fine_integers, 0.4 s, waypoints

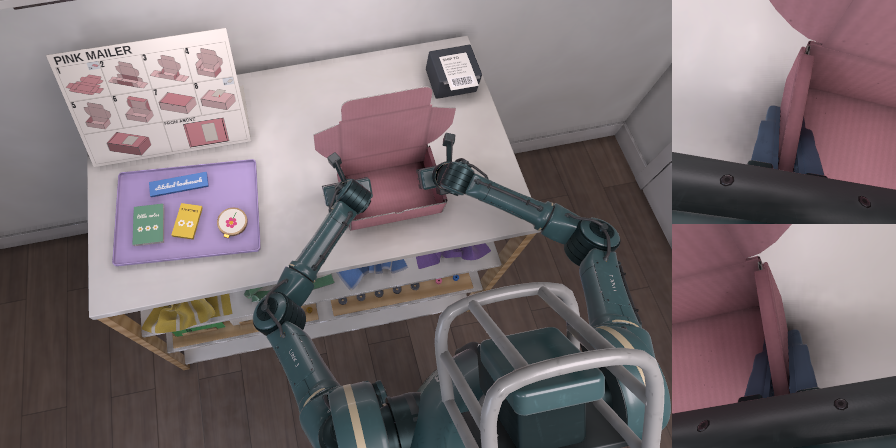R 644 -122 826, 56 0 -83, 0 -100 0, 10. L 652 108 827, 56 0 -83, 0 -100 0, 9. Base. Camera 24 242 2032, 40 -7 -91, -22 -98 -2
64405,-12191,82619,30030,76,9149,957,65173,10837,82697,30008,-43,9275,942,0,0,0

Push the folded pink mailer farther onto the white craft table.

64491,-12148,82536,30025,74,9166,3456,65259,10879,82615,30002,-46,9290,3542,-8,-12,1
